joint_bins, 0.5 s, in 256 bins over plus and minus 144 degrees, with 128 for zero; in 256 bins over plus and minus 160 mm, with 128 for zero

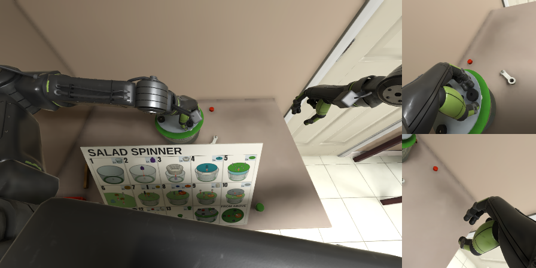R joints 95 74 -89 119 81 -59 22, 453 -267 198, 0 0 -100, 90 45 -1, 33, tips 15 23 124, 24 71 125, 7 70 125, -10 40 66, -21 39 60. L joints 89 48 -95 131 52 -71 69, 414 102 142, 0 0 -100, -93 37 0, 31, tips 15 -24 124, 23 -70 125, 7 -70 125, -10 -40 66, -22 -39 59. Torso joints 405. Base. Head 9 56. Camera 92 11 562, 55 8 -83, 15 -99 0

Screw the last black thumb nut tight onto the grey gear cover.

128 128 128 128 128 128 128 88 128 128 128 128 128 128 128 128 128 128 128 128 128 128 128 127 125 129 128 126 119 139 83 128 128 128 128 128 128 128 129 128 128 128 128 128 128 128 128 128 128 128 128 128
